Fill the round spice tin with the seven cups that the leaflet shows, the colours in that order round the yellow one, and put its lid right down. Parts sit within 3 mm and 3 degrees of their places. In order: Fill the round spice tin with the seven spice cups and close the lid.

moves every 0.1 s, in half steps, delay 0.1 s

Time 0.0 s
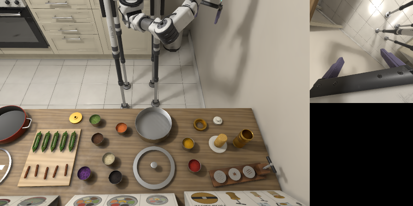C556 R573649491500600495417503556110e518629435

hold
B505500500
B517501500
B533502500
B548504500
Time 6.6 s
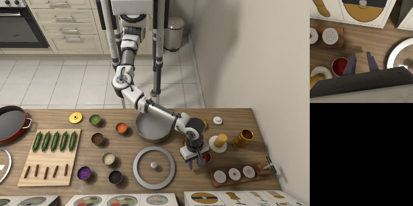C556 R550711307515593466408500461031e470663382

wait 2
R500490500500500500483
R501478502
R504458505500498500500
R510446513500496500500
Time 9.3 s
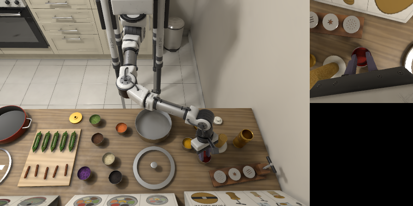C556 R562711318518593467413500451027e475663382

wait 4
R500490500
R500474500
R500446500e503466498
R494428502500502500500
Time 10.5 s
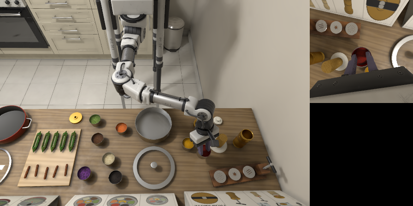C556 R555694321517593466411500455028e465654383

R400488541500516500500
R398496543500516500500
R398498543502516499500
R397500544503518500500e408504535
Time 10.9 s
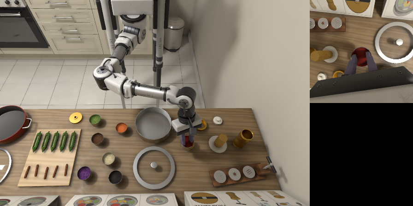C556 R535691330513592464406500465028e445654388

R397502544501518502500e411498540
R400502544500516500500e409502547
R400504544500514500500e413506551
R401504543500514500500
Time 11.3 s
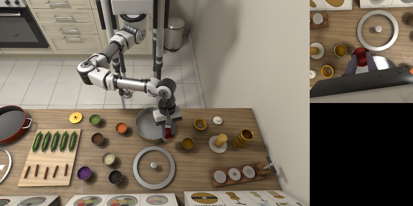C556 R515691339509592463403500476028e427654397

R412510537501512502500
R427512530503510500500
R452518520
R474518513
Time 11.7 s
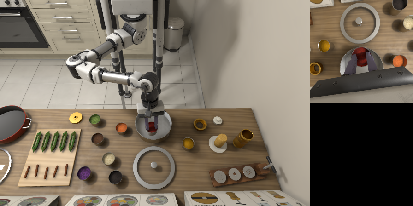C556 R498693346506593463401500484028e415657406

R491512505500502500500
hold
hold
hold
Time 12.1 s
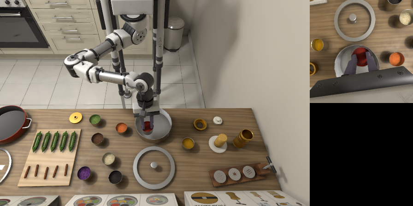C556 R496695347506593463401500485028e414658407

R501510502
R501524504
R500542503
R498554501
R499554498
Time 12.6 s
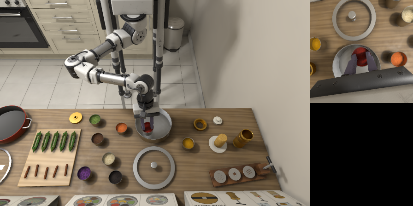C556 R496701348505593463401500485028e413662408

R499544498e500516503
R498530497
R498520497
R499512498
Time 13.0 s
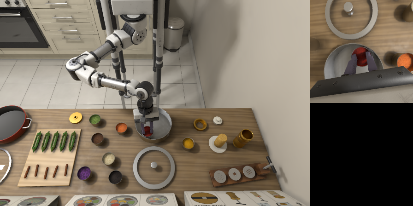C556 R496709347506593463401500485028e413665408

R500506500
hold
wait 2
R500500500500498500490
R500500500500498500490
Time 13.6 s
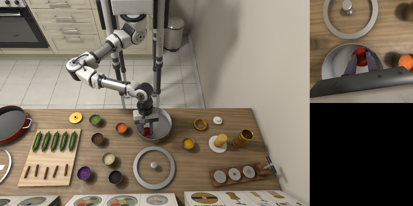C556 R496710347506593463401500484028e413666409

R500500500500500500490
hold
R500500500500500500496
hold
R500498500
R500490500
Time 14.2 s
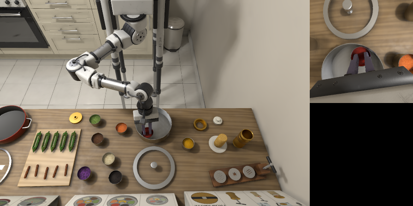C556 R496711347506593463401500484018e413666409

R498478501
R487460503501504502500
R469450509501508502500
R440456517503514500500
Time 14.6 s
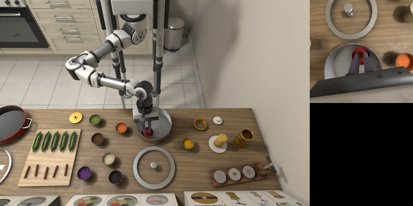C556 R494705348505593463401499486014e412662410

R413476526506520501500
R400492528507524499500e449492564
R401500530506526501500
R412504527506522501500
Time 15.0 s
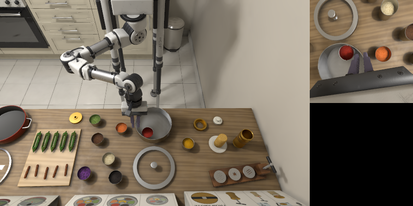C556 R477700353500594466400500500014e402661422

R428510522504516499500
R453514515503510500500
R475514507
R490508503501502502500
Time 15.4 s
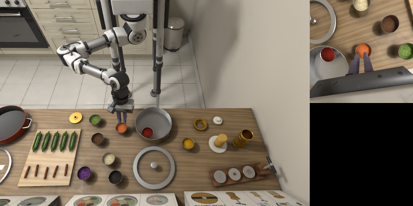C556 R465702357497595468401500510014e397663430

hold
hold
hold
R501512492
R502524486
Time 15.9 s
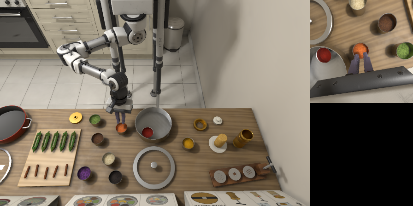C556 R464703357496595469401500511014e397663430

R500534484
R500534484
R500528490
R501520494500500500517
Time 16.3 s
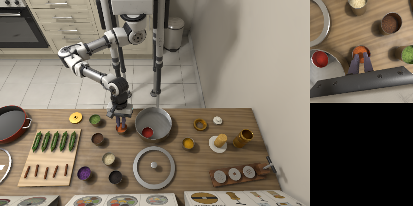C556 R464710354496595469401500511014e398667429

R499510498
R500506500
R500502500
hold
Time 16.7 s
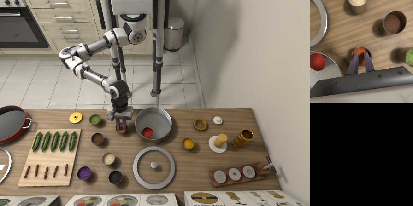C556 R464712354496595469401499511026e398667429

hold
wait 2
R500490500
R500476500
R500450500
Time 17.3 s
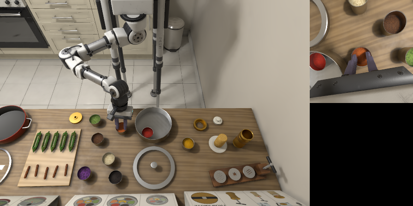C556 R464710354496595469401500511027e398666429

R506430501500496500500e501460492
R530424509500490500500e508454481
R558434518500484500500e515460470
R581458525500478500500
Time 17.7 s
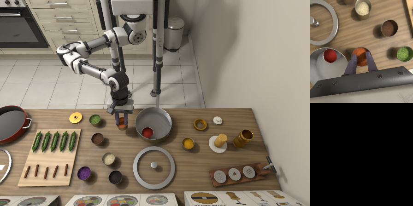C556 R469696356498595469400500504027e399659425

R592484526500478500500
R587502526500480500500
R571512522500486500500
R545516515500490500500
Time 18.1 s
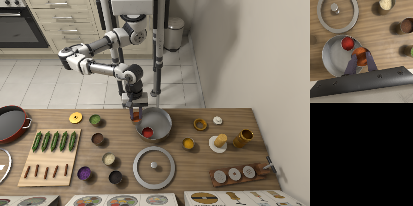C556 R486695360502595469400499491027e406658416

R523518507
R507512502
hold
hold
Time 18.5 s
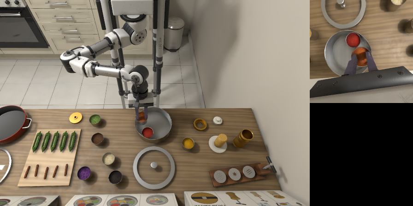C556 R489697361503595469401499489027e407659415

R500510500
R502522499e497508502
R502536499e494514505
R500542497e498520504
R498544497e498520504
